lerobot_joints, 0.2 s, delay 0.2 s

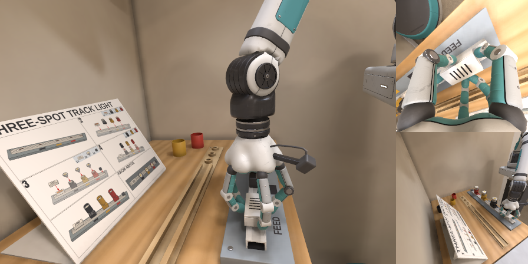R joints -48 44 104 -1 32 37, 407 389 58, 0 -1 -100, 98 21 0, 39, tips 0 -31 145, 47 -14 146, 7 25 143, -8 25 143, -47 -14 146. Torso joints 760. Base. Camera 317 773 318, 45 -86 -25, -89 -44 -8
{"j1.pos": -48.3, "j2.pos": 43.9, "j3.pos": 104.3, "j4.pos": -0.6, "j5.pos": 31.8, "j6.pos": 36.7, "grip.pos": 25, "thumb_x.pos": 0.0, "thumb_y.pos": -30.8, "thumb_z.pos": 144.8, "index_x.pos": 46.7, "index_y.pos": -13.8, "index_z.pos": 145.9, "middle_x.pos": 6.8, "middle_y.pos": 24.7, "middle_z.pos": 142.6, "ring_x.pos": -7.8, "ring_y.pos": 24.6, "ring_z.pos": 143.0, "little_x.pos": -47.3, "little_y.pos": -13.7, "little_z.pos": 146.0, "t1.pos": 759.9, "forward.pos": 0.0, "left.pos": 0.0, "turn_left.pos": 0.0}

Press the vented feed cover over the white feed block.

{"j1.pos": -46.8, "j2.pos": 35.4, "j3.pos": 107.3, "j4.pos": -1.0, "j5.pos": 36.7, "j6.pos": 36.0, "grip.pos": 54, "thumb_x.pos": 0.0, "thumb_y.pos": -52.2, "thumb_z.pos": 146.7, "index_x.pos": 61.2, "index_y.pos": -19.7, "index_z.pos": 146.4, "middle_x.pos": 29.9, "middle_y.pos": 42.4, "middle_z.pos": 146.2, "ring_x.pos": -30.0, "ring_y.pos": 42.3, "ring_z.pos": 146.4, "little_x.pos": -61.7, "little_y.pos": -19.5, "little_z.pos": 146.5, "t1.pos": 759.9, "forward.pos": 0.1, "left.pos": 0.0, "turn_left.pos": 0.0}
